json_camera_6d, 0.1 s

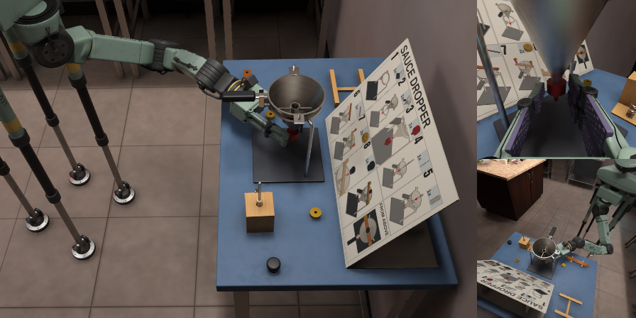R 115 -67 1180, 74 59 -32, -67 59 -46, 35. Base. Camera 1859, -3 -61 -79
{"arm": {"position": [0.115, -0.067, 1.180], "rotation": [0.078, -0.554, -0.829, -0.665, 0.590, -0.458], "gripper": 0.035}, "base": [0.000, 0.000, 0.000]}

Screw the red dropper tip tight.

{"arm": {"position": [0.116, -0.067, 1.180], "rotation": [0.078, -0.554, -0.829, -0.665, 0.591, -0.458], "gripper": 0.020}, "base": [0.000, 0.000, 0.000]}
